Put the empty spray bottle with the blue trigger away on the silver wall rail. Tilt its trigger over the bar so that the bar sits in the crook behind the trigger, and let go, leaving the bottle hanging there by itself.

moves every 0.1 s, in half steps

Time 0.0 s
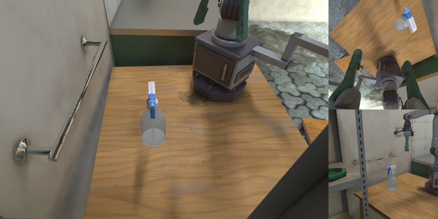C545 R530554370500600500431500573100

R500500500500500500465
R485504499499494502500
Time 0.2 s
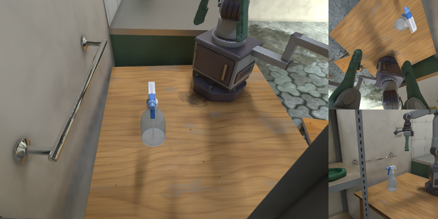C545 R530554370500600500431500572094

R462512501496484503500
R438524502496472503500
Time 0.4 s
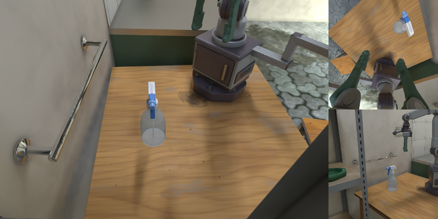C545 R525556370499600498426500567065

R420534502495464504500
R414542501493460505500
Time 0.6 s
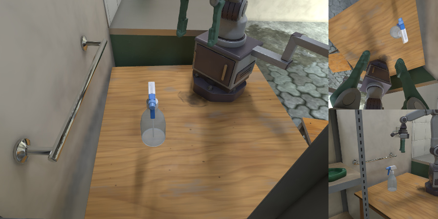C545 R518559370498600497419500559065

R413548503493458505500
R418556503493456505500
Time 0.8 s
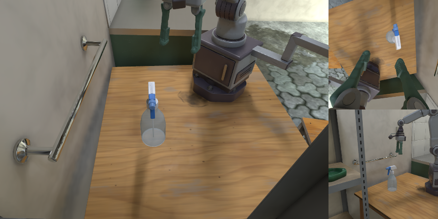C545 R507566371498600493409501542065

R423562501491454504500
R431570499489452503500
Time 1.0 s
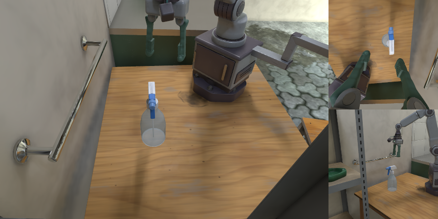C545 R499573371498599489403501525065

R439578496489450503500
R457574496491454504500
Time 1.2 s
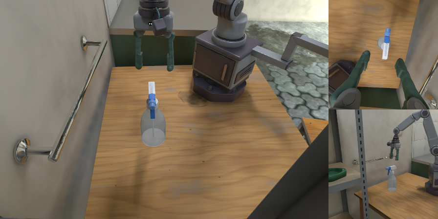C545 R493582371500599485400501507065

R478558495492468503500
R489538495495482502500
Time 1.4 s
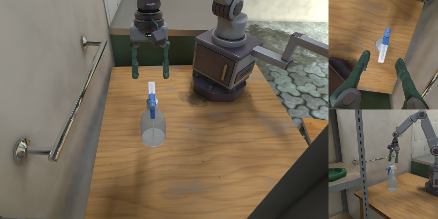C545 R491587371501598483400500497065

hold
R500502500500498500500
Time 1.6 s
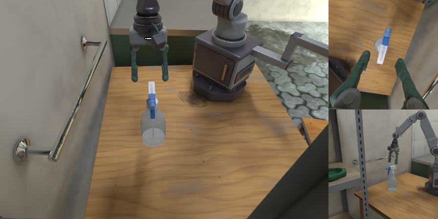C545 R491588370501598482400500495065

hold
hold
R503510499
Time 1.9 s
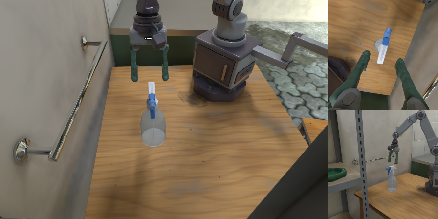C545 R491588370501598482400500495065

R506528501502500501500
R507546499502498501500
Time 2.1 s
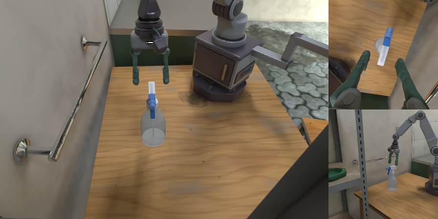C545 R491592370501599483400500495065

R505558494
R502552492
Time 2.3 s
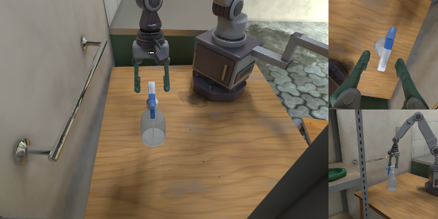C545 R492599370501599483400500494065

R503538495
R502522496
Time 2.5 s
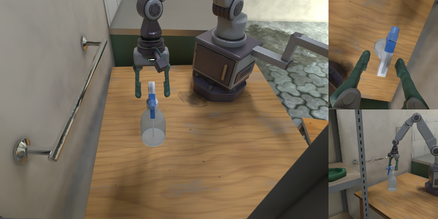C545 R492602369501599483400500494065

hold
R500502500
